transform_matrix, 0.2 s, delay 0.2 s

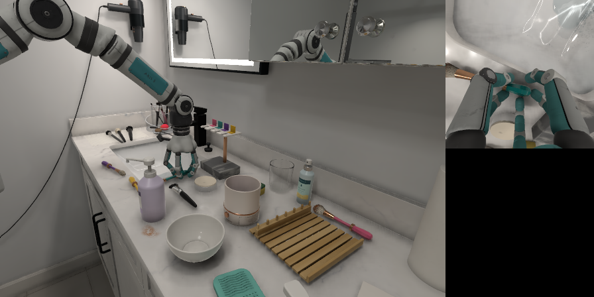R 578 -360 17, 0 0 -100, 45 -89 0, 42, tips 0 -29 147, 27 -9 147, 17 24 147, -17 23 147, -28 -9 147. Base. Camera -173 -737 415, 90 27 -34, 29 -96 2
matrix: 0.891 0.455 -0.001 0.578 0.455 -0.891 -0.003 -0.360 -0.002 0.002 -1.000 0.017; gripper: 0.042; thumb: 0.000 -0.029 0.147; index: 0.027 -0.009 0.147; middle: 0.017 0.024 0.147; ring: -0.017 0.023 0.147; little: -0.028 -0.009 0.147
base: 0.000 0.000 0.000

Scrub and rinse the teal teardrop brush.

matrix: 0.891 0.454 -0.001 0.578 0.454 -0.891 -0.003 -0.360 -0.002 0.002 -1.000 0.017; gripper: 0.029; thumb: 0.000 -0.022 0.147; index: 0.020 -0.007 0.147; middle: 0.013 0.018 0.147; ring: -0.013 0.018 0.147; little: -0.022 -0.007 0.147
